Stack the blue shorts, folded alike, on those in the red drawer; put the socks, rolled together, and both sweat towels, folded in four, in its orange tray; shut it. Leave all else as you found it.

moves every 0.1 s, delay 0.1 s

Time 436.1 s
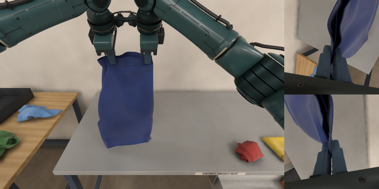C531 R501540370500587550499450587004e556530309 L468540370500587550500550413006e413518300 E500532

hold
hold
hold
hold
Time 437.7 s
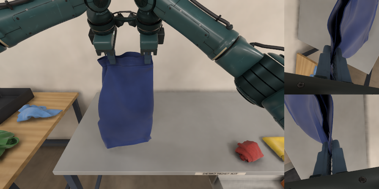C531 R501540370500587550499450587004e556530309 L468540370500587550500550413006e413518300 E500532

hold
hold
hold
hold
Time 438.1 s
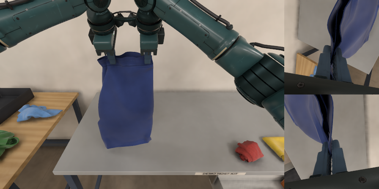C531 R501540370500587550499450587004e556530309 L468540370500587550500550413006e413518300 E500532

hold
B499499500
B494496500
B486491500
B477485500
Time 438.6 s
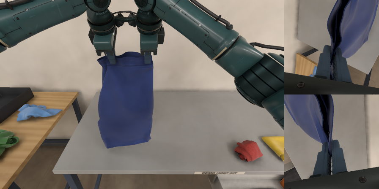C531 R501540370500587549499451587004e557530308 L468540370500587550500550413006e414518299 E500532

B468479500
B461474499
B456471499
B452468500
